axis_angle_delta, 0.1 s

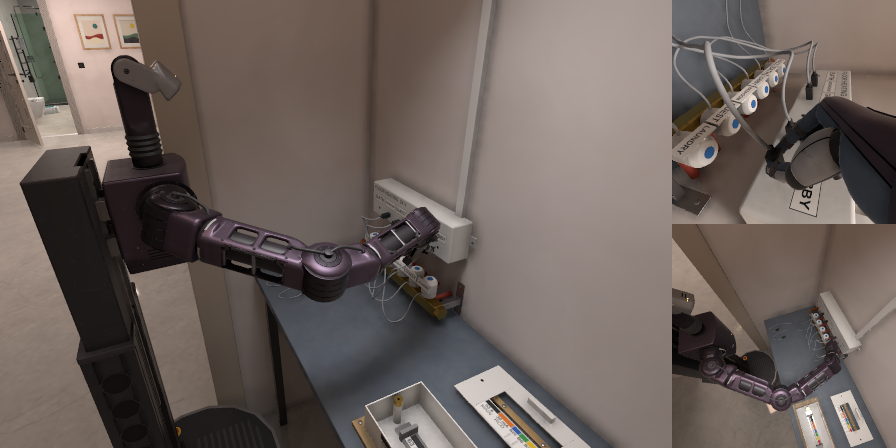R 668 -185 231, 67 4 -74, -6 100 0, 3, tips 13 28 104, 13 49 106, 5 38 53, -8 35 48, -18 34 44. Base. Camera 85 -904 746, 37 82 -44, 91 -42 -2

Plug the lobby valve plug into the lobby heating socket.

position: 0.1 0.0 0.1; gripper: 0.0; thumb: 0.2 1.5 -0.5; index: 0.2 -1.5 -0.5; middle: 0.0 0.0 0.0; ring: 0.0 0.0 0.0; little: 0.0 0.0 0.0
base: 0.0 0.0 0.0
